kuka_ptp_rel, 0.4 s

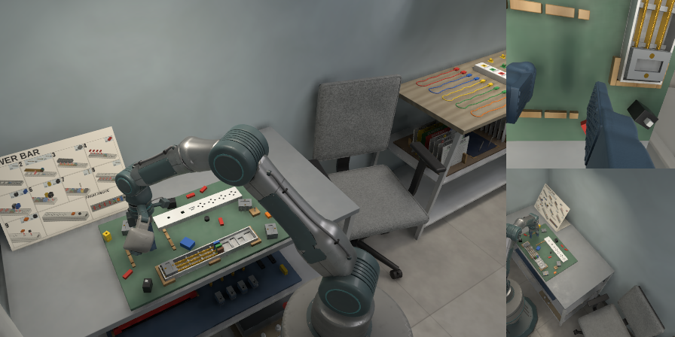R joints -29 40 86 6 59 -49, 539 306 882, -14 3 -99, -96 26 14, 52. Torso joints 112. Base. Camera -285 532 1862, 62 -46 -64, -59 -81 1

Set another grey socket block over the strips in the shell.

PTP_REL {A1 2.69, A2 12.93, A3 -25.11, A4 0.11, A5 11.44, A6 7.78}
